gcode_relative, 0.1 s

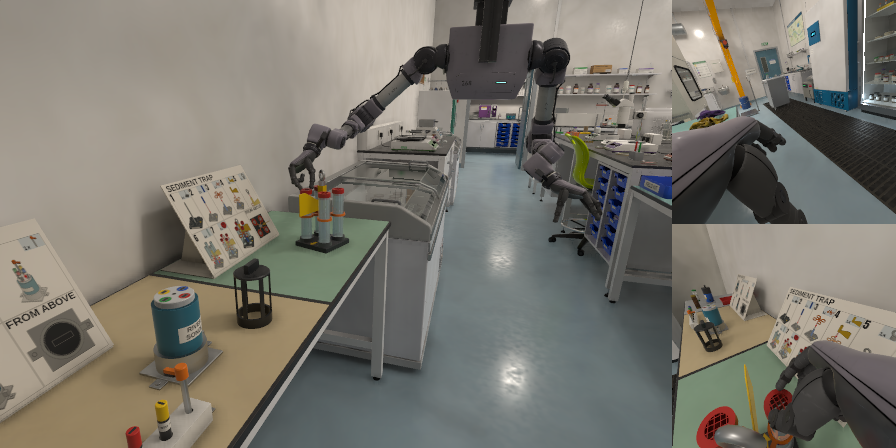R 496 -565 1015, 41 40 -82, 60 -79 -9, 13, tips 15 27 124, 22 66 126, 5 44 74, -11 40 66, -27 37 60. L 325 315 931, 44 12 -89, -16 -96 -21, 96, tips 15 12 123, 26 -105 124, 5 -106 125, -16 -106 122, -40 -102 103. Base. Camera 1740 -61 1284, -91 -29 -29, -30 95 0

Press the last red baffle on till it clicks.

T1 G91 G1 X-0.1 Y-0.2 Z-4.4 A0.0 B0.0 C0.0 S9.8
T1 M100 (thumb) -1.0 -3.0 1.2
T1 M100 (index) -0.1 2.9 1.2
T1 M100 (ring) 0.0 1.0 1.0
